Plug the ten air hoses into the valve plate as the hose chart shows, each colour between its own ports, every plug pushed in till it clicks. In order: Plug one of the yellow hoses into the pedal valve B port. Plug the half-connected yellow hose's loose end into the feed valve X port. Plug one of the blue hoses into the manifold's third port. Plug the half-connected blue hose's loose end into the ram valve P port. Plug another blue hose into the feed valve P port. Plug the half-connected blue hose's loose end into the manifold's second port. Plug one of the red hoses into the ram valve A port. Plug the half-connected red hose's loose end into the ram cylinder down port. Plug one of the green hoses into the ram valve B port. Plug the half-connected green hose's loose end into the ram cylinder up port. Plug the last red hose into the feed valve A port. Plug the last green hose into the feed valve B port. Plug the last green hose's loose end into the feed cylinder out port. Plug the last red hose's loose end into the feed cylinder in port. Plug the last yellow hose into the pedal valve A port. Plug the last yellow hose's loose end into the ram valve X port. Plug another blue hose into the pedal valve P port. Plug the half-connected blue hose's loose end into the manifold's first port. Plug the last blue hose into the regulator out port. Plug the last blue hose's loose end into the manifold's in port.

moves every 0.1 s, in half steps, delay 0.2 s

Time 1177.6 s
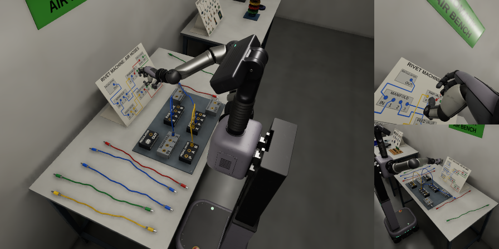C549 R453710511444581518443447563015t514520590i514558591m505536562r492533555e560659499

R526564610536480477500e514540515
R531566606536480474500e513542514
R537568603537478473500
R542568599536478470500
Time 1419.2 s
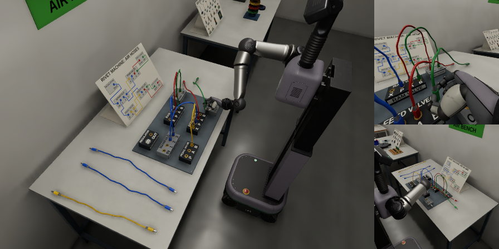C549 R533755504419553476470498595003t515527590i515547591m505538552r492537547e586684543

Re502520501
hold
hold
hold
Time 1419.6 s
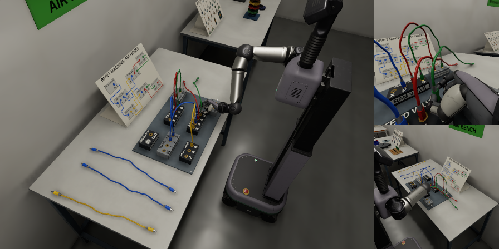C549 R529758504417550477470494595003t515527590i515547591m505538552r492537547e585689543

hold
hold
hold
hold
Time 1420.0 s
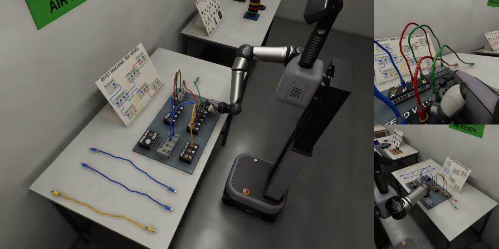C549 R530758504417550477470494595003t515527590i515547591m505538552r492537547e585689543

hold
hold
hold
hold
hold
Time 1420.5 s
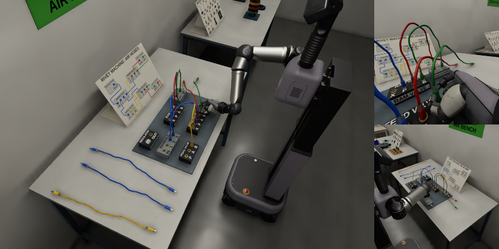C549 R530758504417550477470494595003t515527590i515547591m505538552r492537547e585689543

hold
hold
hold
hold
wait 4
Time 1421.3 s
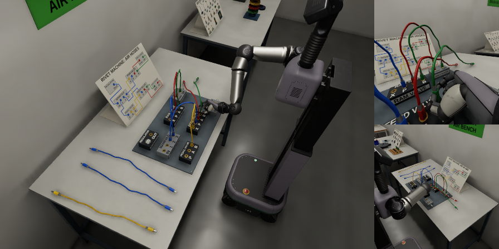C549 R530758504417550477470494595003t515527590i515547591m505538552r492537547e585689543

hold
hold
hold
hold
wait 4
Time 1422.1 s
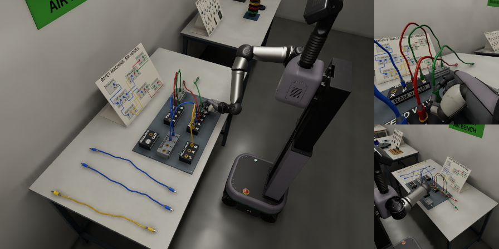C549 R530758504417550477470494595003t515527590i515547591m505538552r492537547e585689543

hold
hold
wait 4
R499502502502500501500
R499506502503500502500
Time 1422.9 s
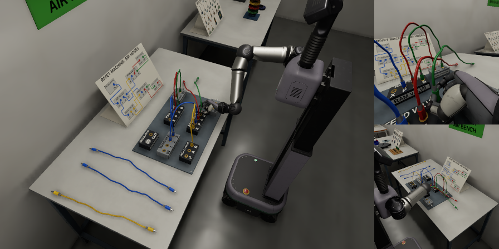C549 R530758504417550477470494595003t515527590i515547591m505538552r492537547e585689543

R499510502
R499510502
R499508502
hold
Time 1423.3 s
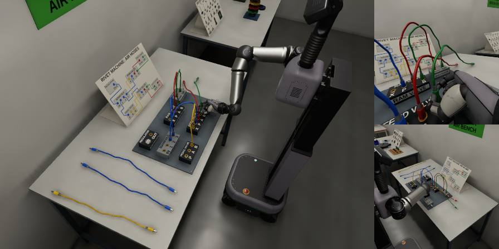C549 R529759504416550478470493595003t515527590i515547591m505538552r492537547e585690543

R501504498e501508503
R502504497e502516508
R502506497e502520508
R504506498e502520508
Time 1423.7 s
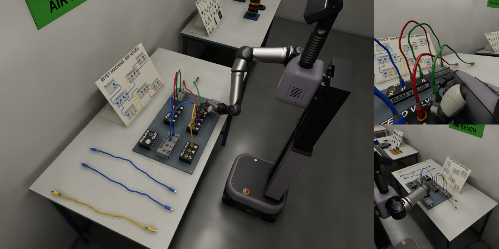C549 R529761504416550478470493595003t515527590i515547591m505538552r492537547e586692543

Re501516505
hold
R501500498t502513494i503487491m500500501
Rt502516492i504485489
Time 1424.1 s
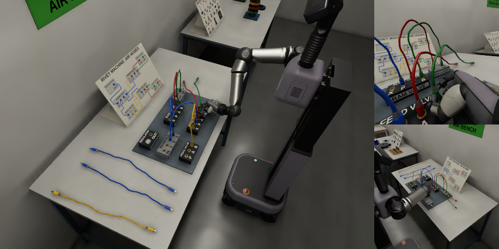C549 R529761504416550478471492595003t515527590i515547591m505538552r492537547e586694544

Rt502518490i504483487
Rt503521488i505481484
R501502498501500494500t503524484i506478480
R502506497501500482500t503525483i506477479
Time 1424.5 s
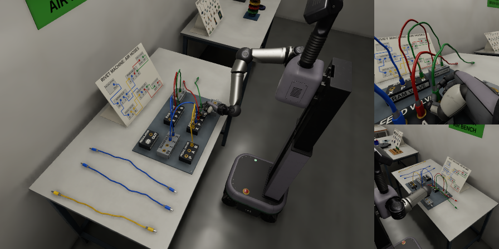C549 R529761504416550478470492595002t515528590i515547591m505538553r492537547e586694544

R504510498503502471500
R504512498502502464500
R504512498502496469500t503524484
R506512497500486479500
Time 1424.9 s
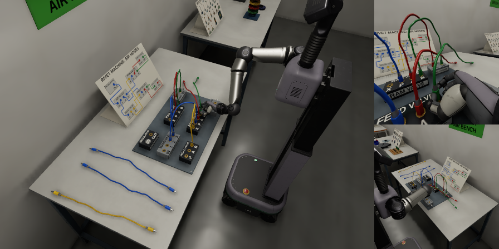C549 R529762504424562480471495595002t517529589i516548592m505538553r492537547e586693545

R506510497502482489500
R507510495500486496500
hold
hold
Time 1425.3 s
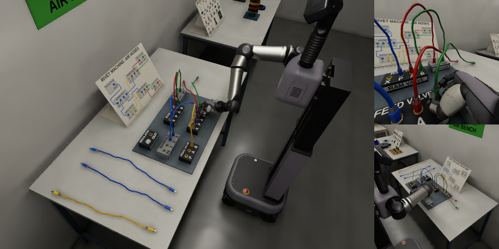C549 R530763504430566474463497593001t518529589i516548592m505538553r492537547e586690548

hold
R504504498t499513494i503486491
R503500499500502500500t500499500i500499500
R505498496501510498500t500498500i500501500
R506494494501516498500t500497500i500502500
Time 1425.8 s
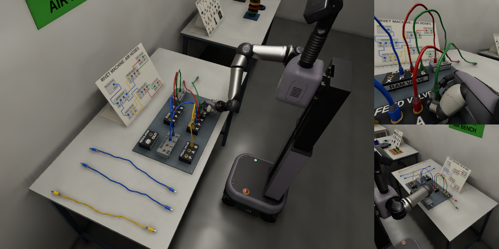C549 R530763504430566474462497593002t518529590i515548592m505538553r492537547e586690548

R504494493498516499500t500498500i500503500
hold
R502498497500504500500t500500499
Ri500501499
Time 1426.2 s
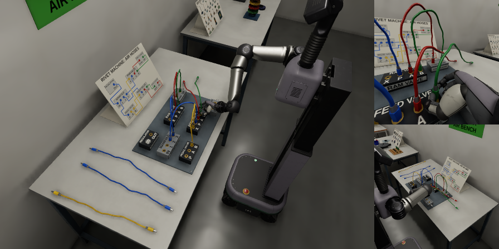C549 R530763504429567479469497595007t518525590i515552592m505538553r492537547e586691546

Ri500500499
hold
hold
Rt500500501
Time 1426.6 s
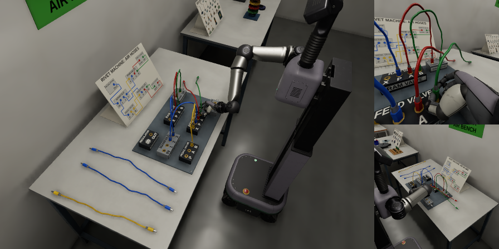C549 R530763504429567480470497595007t518526589i515553591m505538553r492537547e586691546

Rt496504502i500495500m500498510r500497508
hold
Ri500501500
Rt500503497i501495497m500501502
Rt502514491i503485490m500500498r500500499
Rt503522484i505477483r500500497
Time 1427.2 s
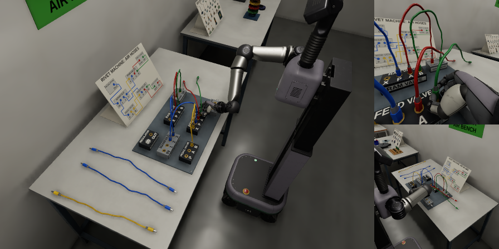C549 R530762504429567480470497595003t515529591i515551592m505536562r492534555e586691546

R502500501t504525482i506476481m500500497
R502506501t504526481m500500497r500500498
R502508501t504526480r500500498
Ri506476481m500500497r500500498
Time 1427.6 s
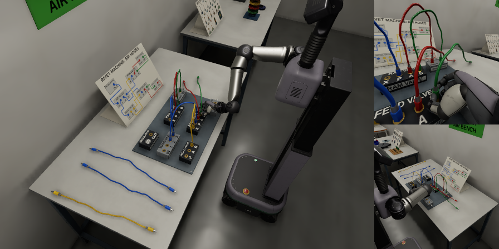C549 R530763504429567480470497595002t516528591i515549591m505536559r492534552e586691546

R502506497t502526479r500500498
hold
Rm500500497r500501498
hold
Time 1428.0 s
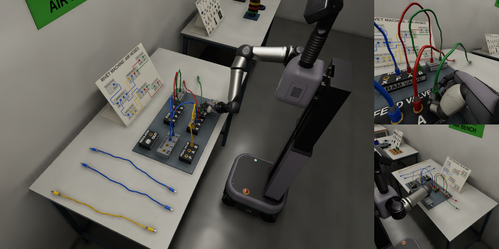C549 R530763504428567480470497595001t517529591i515549591m505536556r492534550e586691546

hold
hold
R501514498500484500500m500501499r500501499
R504524498500468500500
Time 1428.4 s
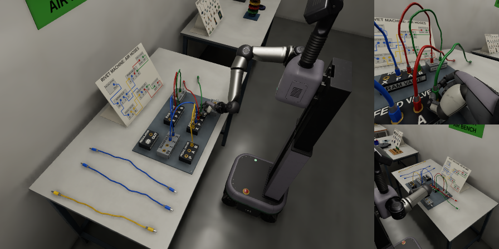C549 R530763504428567480470497595001t517529591i515549591m506536554r492535548e586691546

R503526499498456499500
R503522499499452497500
R501518498499450497500
R501518498502456497500
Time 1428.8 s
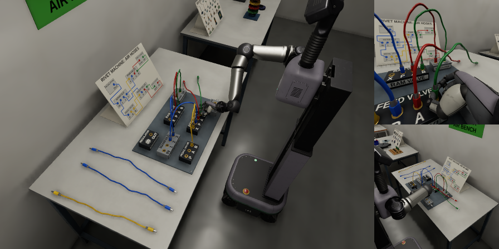C549 R531764504433566466452497588002t519529590i515550591m505537553r492536547e587689550

R501518498500482496500
R502518497499512497500
R505518496499534497500
R506518494499542497500
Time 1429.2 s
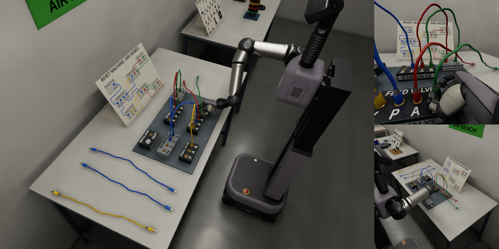C549 R531765504438566457440496580001t520529590i515550591m505537553r492536547e587686553

R505518496500532496500
hold
hold
R504510498
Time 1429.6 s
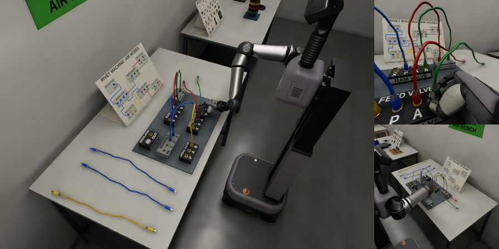C549 R531766504432567470457497590001t519529590i515550592m505537553r492536547e586690549

hold
hold
hold
hold
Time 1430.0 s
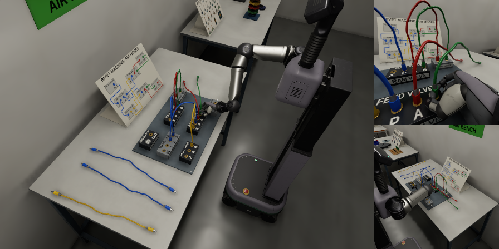C549 R531766504432567470457497590001t519529590i515550592m505537553r492536547e586690549

hold
R502516497498514499500
R502520497498526499500
R502520497498526499500
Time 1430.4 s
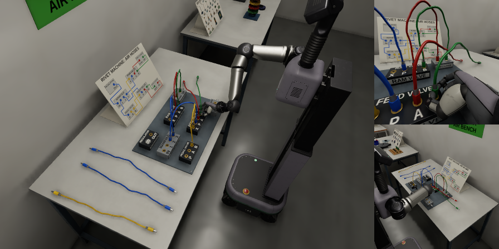C549 R531766504432567470457497590001t519529590i515550592m505537553r492536547e586690548

R502520497499516497500
hold
hold
hold
